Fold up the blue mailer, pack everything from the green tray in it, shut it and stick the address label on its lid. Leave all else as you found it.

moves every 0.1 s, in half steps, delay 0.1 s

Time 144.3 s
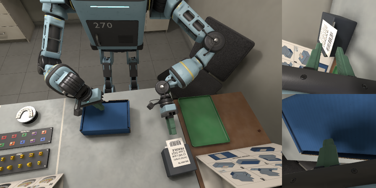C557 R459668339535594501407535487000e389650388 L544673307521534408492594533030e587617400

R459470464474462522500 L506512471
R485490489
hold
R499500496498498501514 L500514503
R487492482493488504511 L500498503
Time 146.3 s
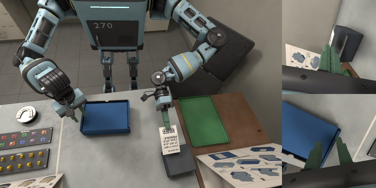C557 R441656321513598486427500432030e379629376 L532656312517534407493594533000e587611397

L388494563500510500500e452514462
L389498561502508499500e441524459
L384496552500506500500e427524455
L382500546500504500500e410528454
L381502539e397530454
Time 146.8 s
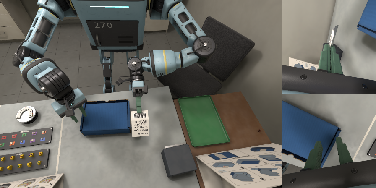C557 R441656321513598486427500432030e379628376 L501655328509534406496594534000e572615387

L380504535e387532460
L378504533e382530470
L383502532e384526481
L408508521500502500500e408520492
R506502500 L440514510
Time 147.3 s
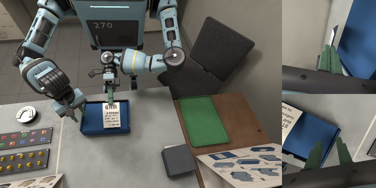C557 R441656321513598486427500432030e379628376 L469656337509534407496594534000e542623378

R539504503 L472524501
R576508506 L493534501
R593514510 L501536507
R589518508 L500534513
R566524506 L497532515
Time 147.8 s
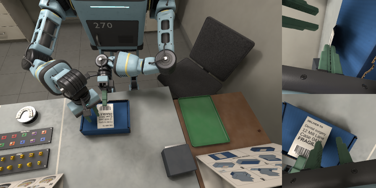C557 R457658322513598486427500432030e389629374 L463664339509534406497594534000e533628379

R542534503 L497532515
R520552501 L498530513
R506562500 L499524508
R498558501 L500514506e496502501
R497544500 L500504503500500500514
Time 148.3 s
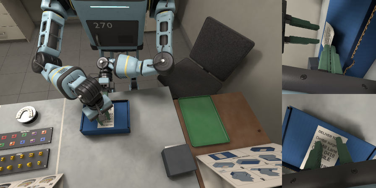C557 R465670323513598486427500432030e397633375 L463671342508534406497594534000e532633381

R499526498 L500500500500500500510
R500510500
R500506500
hold
hold
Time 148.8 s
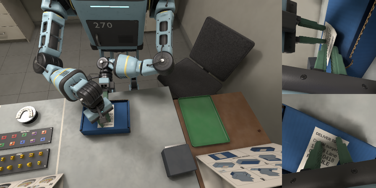C557 R465674323513598485427500432030e397636376 L463671342508534406497594534010e532633381

hold
hold
L497486527
L499474554
L521466564
R500504500 L547464560e543528519
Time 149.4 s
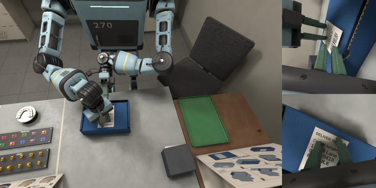C557 R465674323513598485427500432030e397636376 L463668350508534406497594534010e531633381

R500490503 L561474553e570578553
R501478510 L565490545e573592572
R498480528 L543496526e547554549
R495496544 L515498508
R495518531
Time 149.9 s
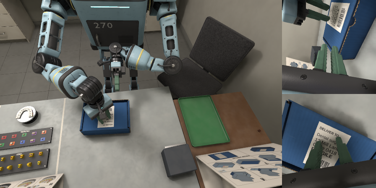C557 R465671327513598485427500432030e395636376 L476663361508535407497594534010e545648392

R496528511
R501520502 L502500499
R501504502
R501490504
R501478510
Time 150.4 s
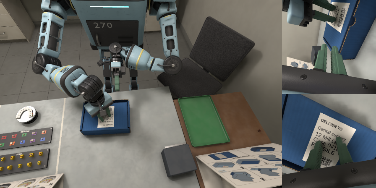C557 R464675330513598486427500432030e393639378 L476663361508534406497594534010e546648393

R498480525
R497498542e480508507
R498518531
R498526510
R500518500
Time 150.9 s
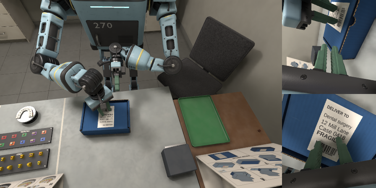C557 R463674337513598486427500432030e390640379 L476663361508534406497594534010e546648393

hold
R500490503
R499476508
R500478524
R499496538
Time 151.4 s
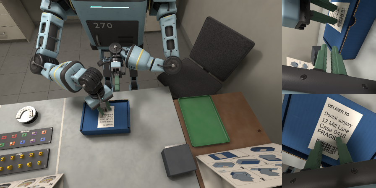C557 R463672338513598486427500432030e390640379 L476663361508534406497594534010e546648393

R498518528
R498530510
R498522501
R496502498500498500508 L500500500500500500509
R476464500
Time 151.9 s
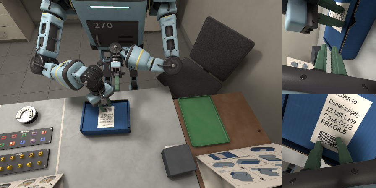C557 R463675343513598486427500432032e388643382 L476663361508534406497594534011e546648393

R451424498500500500516e457456484 L500500500500500500521
R420414495e422430483
R395426495500500500518e399428500 L500500500500500500527
R385434496e398442517
R393438495e406436523
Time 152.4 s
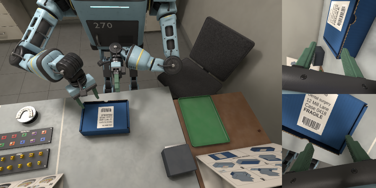C557 R443657342513598485427499432070e373631380 L476663361508534406497594534060e546648393

R433464499e439454515
R477486498
hold
R502498499
hold
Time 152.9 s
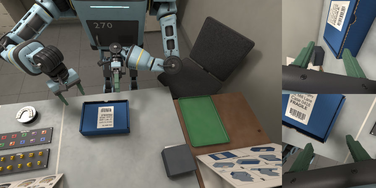C557 R432651341513598485427500431070e359622383 L476663361508534406497594534060e546648393

hold
hold
R497500500 L500500503
hold
hold
hold
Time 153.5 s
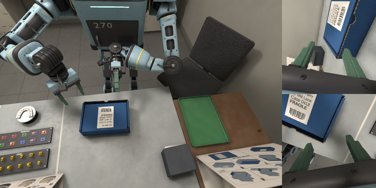C557 R431651342513598485427499432070e359622383 L476663361508534406497594534060e546648393

hold
hold
hold
hold
hold
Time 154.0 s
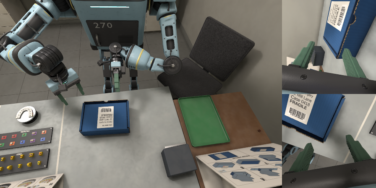C557 R431651342513598485427499432070e359622383 L476663361508534406497594534060e546648393

hold
hold
hold
hold
hold
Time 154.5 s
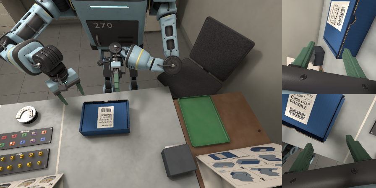C557 R431651342513598485427499432070e359622383 L476663361508534406497594534060e546648393

done
